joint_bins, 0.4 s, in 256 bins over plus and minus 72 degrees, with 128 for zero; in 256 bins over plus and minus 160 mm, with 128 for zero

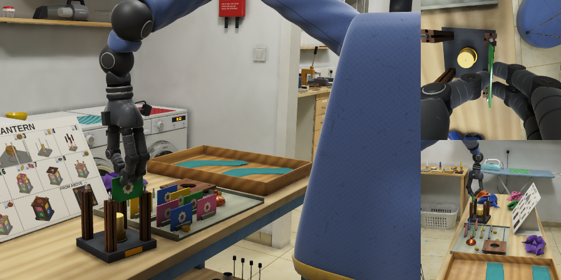R joints 124 4 -112 109 -62 30 23, 603 144 196, -7 -4 -100, -98 17 6, 0, tips 0 -11 176, 15 9 178, -15 10 178. Torso joints 625. Camera -242 975 506, 58 -79 -19, -80 -59 2

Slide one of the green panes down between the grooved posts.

125 127 127 129 129 123 129 0 128 128 128 128 128 128 128 128 128 128
